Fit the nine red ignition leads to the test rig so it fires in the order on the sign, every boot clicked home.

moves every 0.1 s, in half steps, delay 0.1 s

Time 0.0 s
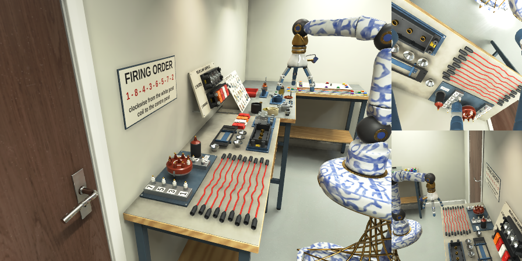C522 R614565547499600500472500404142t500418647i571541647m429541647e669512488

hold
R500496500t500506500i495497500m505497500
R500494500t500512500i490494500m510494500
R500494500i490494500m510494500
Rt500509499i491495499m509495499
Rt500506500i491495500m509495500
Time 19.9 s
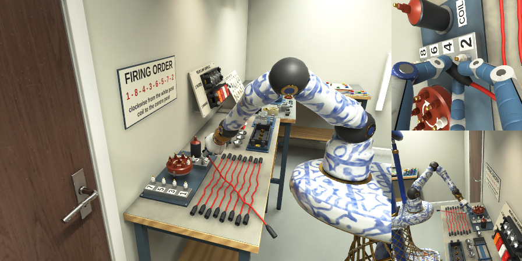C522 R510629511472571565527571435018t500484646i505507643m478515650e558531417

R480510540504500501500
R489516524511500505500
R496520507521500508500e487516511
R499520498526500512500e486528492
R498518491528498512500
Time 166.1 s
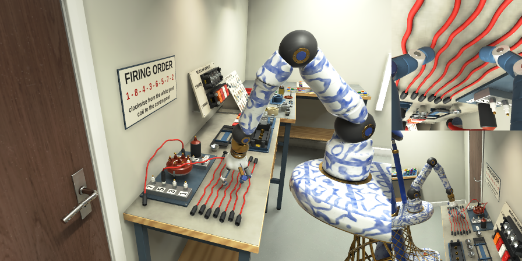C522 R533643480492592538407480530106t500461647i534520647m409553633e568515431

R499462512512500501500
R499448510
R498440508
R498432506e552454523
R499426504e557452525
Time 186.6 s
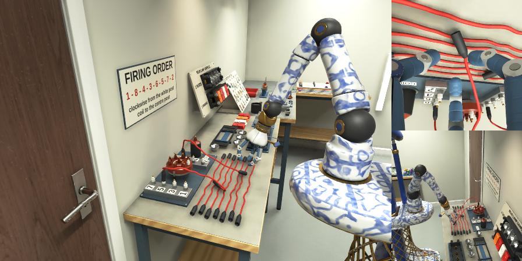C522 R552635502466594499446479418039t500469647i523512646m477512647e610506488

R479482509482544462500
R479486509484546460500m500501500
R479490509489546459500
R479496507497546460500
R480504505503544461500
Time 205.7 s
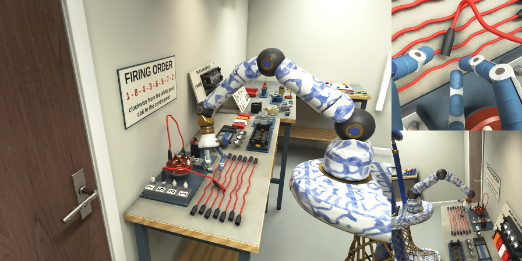C522 R513637485508593463405496468026t500460647i510506647m489506646e563529478

R507550481502496499500
R507544483
R506532487
R505522491
R502514494
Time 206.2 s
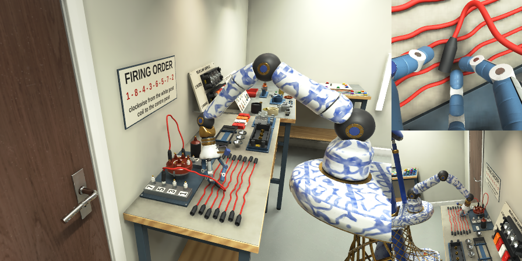C522 R514647482509593465406497466026t500460647i510506647m489506646e560534478

R499506496
hold
hold
hold
Rt500512501
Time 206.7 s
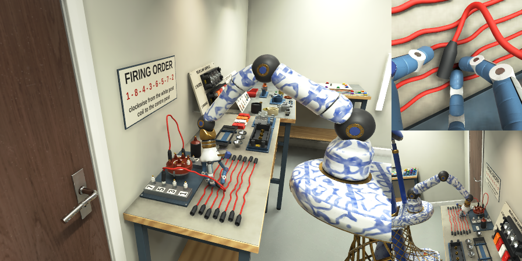C522 R514649481509593465406497466026t500460647i510506647m489506646e560534478

hold
Rt500513500
Rt500513499
hold
hold
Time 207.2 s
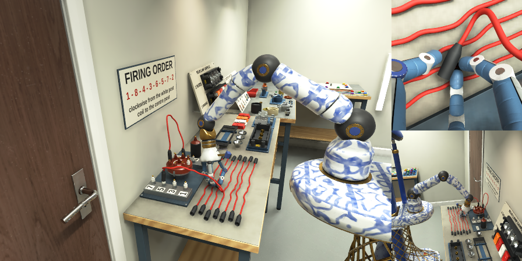C522 R514649481510593465406497466018t500472648i510506647m489506646e560534478

Rt500505499
R500502500t500507498i500499500m501500500
Rt500509497i501498500m501499500
Rt500511496
Rt500511495i501497499m501497500
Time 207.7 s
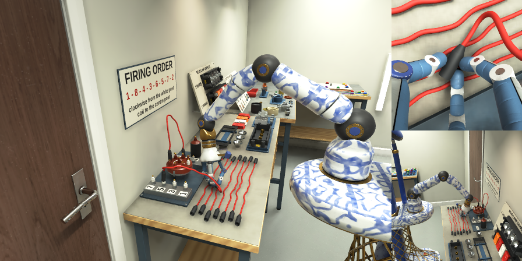C522 R514649481509593465406497466015t500478647i510507647m490507647e560534478

Rt500511495i500495499m501495500
hold
hold
hold
R501490502500502500500t500498501i499498499m500497498
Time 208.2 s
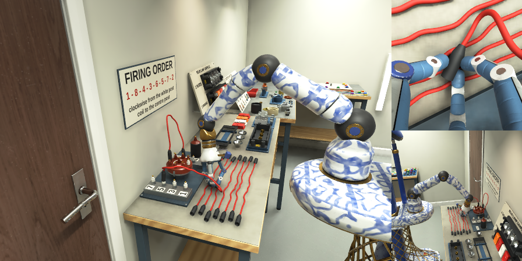C522 R514649481509593465406497466014t500480646i511507647m490508648e560534478

R503478503500506500500t500497501i498496499m498496498
R510466507498516499500t500497501i497495498m496496498
R520460512499526498500m496495498
R530462519499540496500t500502499i499500499m499496497
R540468522500552494500t500505498i501502500m503497498
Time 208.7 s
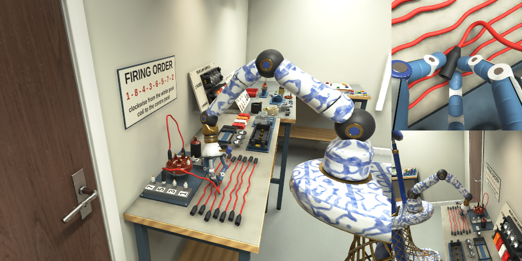C522 R516643482506593464403497476015t500476648i509503646m487505646e564529478

R547474524500558494500
R549476524500560492500
R549478524498560491500
R547480524498560493500t500502500i500501501m505502502
R550482522498560493500t500504500m508501501
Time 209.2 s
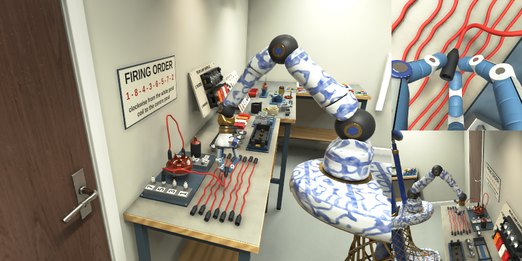C522 R528637488492593464404502527015t500478647i510505646m488505646e574518478

R552484521496560493500t500505499m509501500
R552488521496560493500t500505498m508498498e533472493
R552488523495560495500m504494497e534474491
R551488519495560495500m497491498
R551490519495560495500
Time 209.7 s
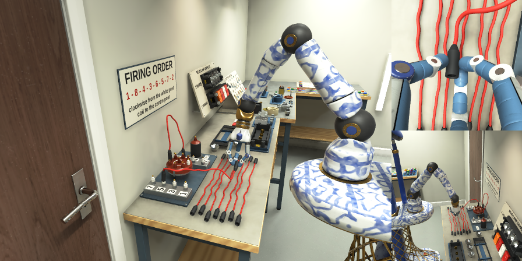C522 R540633493478592469432508572012t500480647i510506647m495510648e584510477

R548494514495560496500
R543496510494560498500
R536500506495556503500
R522504502495546509500
R494514500498528520500
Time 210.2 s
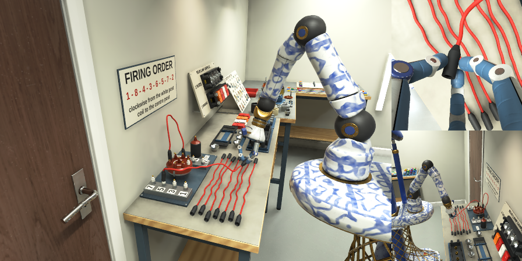C522 R551632497465591479478514597013t500479647i510506647m491507647e593504476

R466524496503510532500t500501500m499499499
R447532495507498540500t500501499m498498498e490540564
R441534496509492542500m497497498
R449534498509492536500t500503498m497496498
R463532500508494529500m498495499
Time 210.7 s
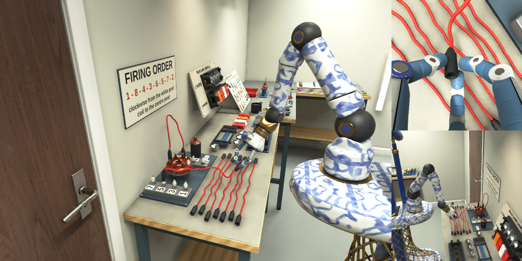C522 R543637496440578485485508599015t500478647i510506647m489507646e594511488

R473530499506496523500t500504498m500495499
R480530498505498518500
R484524498502498513500
R490516497502498509500
R494508498
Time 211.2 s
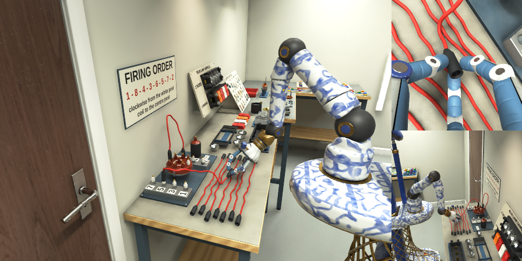C522 R535645496427567486481500598015t500480645i511507647m486504646e588523498

R498504499501500502500
hold
hold
Rt500501500i494496497m507501498
Rt500509496i484490489m517495491
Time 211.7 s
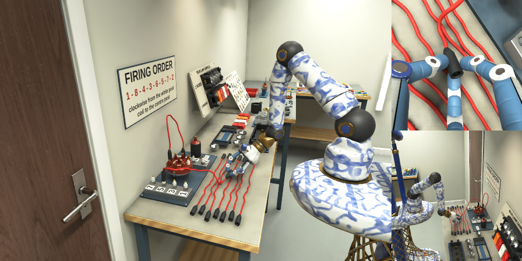C522 R535646496425565486481499598015t500480645i511507647m486504646e587525499

Rt500516493i476485483m524490485
Rt500517492i477486483m522488485
hold
Rt500517491
R500498500m520489486
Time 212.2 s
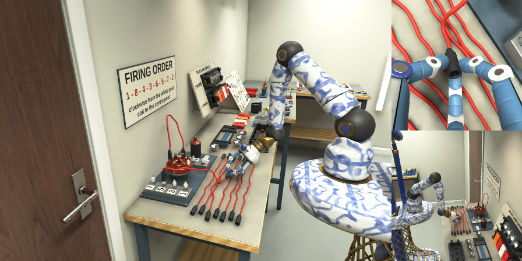C522 R534646496425565486481499598011t500480645i508506646m489503645e587525499

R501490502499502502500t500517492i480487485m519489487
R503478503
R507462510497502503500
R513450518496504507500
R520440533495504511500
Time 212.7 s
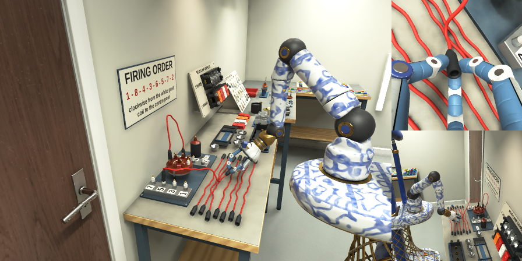C522 R535642497424564486482500598011t500481645i508506646m489503645e589522498

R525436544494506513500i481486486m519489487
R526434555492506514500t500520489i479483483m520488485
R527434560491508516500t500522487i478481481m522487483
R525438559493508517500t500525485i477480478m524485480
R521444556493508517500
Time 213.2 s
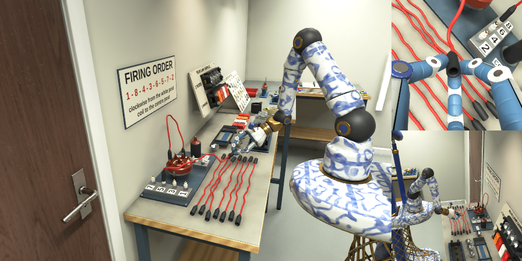C522 R541625508417554487487504599009t500480645i505506645m491502644e601514495

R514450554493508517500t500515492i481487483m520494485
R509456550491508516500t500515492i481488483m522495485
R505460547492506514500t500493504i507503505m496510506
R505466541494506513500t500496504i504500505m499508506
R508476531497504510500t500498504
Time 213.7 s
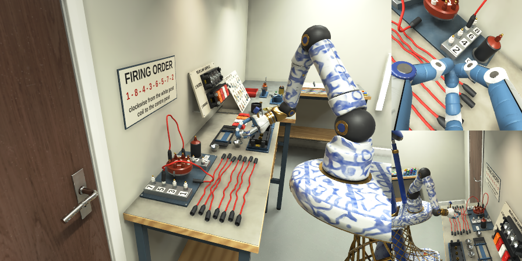C522 R545612522410542489493509599000t500487643i501503643m494496641e608512496

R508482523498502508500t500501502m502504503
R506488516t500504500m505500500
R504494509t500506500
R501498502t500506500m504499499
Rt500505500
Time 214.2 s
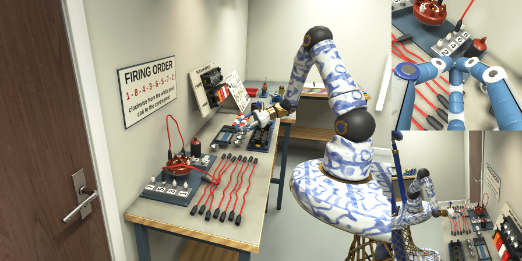C522 R546607528408537490494511599002t500487647i506503648m493503647e610513497

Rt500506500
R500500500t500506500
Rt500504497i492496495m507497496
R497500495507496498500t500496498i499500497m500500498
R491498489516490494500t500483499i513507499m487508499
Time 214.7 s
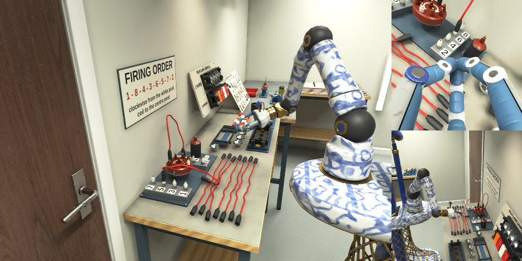C522 R546607528408537490494511599000t500492648i507504648m494504648e610513498

R483498479530480490500t500476500i523513499m477514499
R479500471539474486500t500478500i522513500m478513500
R476500468546470486500m485509500
R476498466548470485500
R474498466548470485500
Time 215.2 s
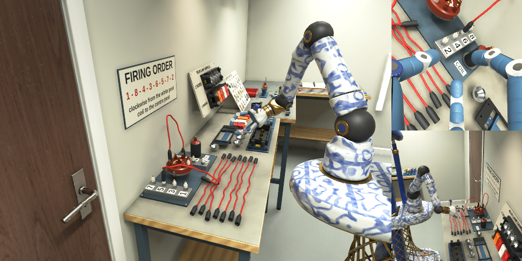C522 R542608522413548486476485596048t500467646i527516646m473516646e607508491

R475498464548470485500
R474500466549468483500
R474500466549468483500
R475500464546470484500
R477498464546470484500
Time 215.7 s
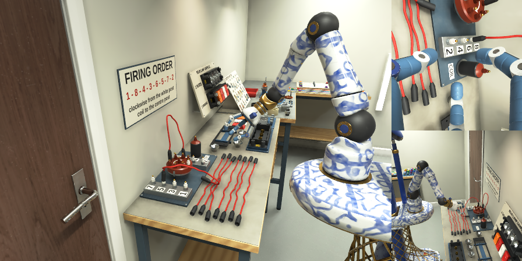C522 R536608513425565489448452571053t500465646i530517646m470517647e605502479

R476498466548470485500
R475500464549470483500
R473504463545468482500
R474508461541464480500
R472514461537460481500
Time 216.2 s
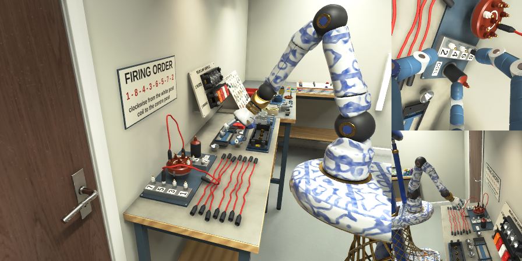C522 R530609504437578501426440530053t500465646i530517646m470517647e604497467

R472518459531456478500
R470522458530454475500
R468522460530454475500
R468522458527456477500
R470522458528454475500
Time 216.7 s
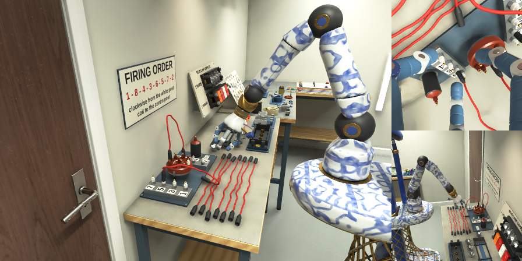C522 R523614494453588504413454481053t500465646i530517646m470517647e597498462

R472522459528454475500
R470522458530454475500
R470522458530454475500
R470524460530456475500
R474532468523464479500
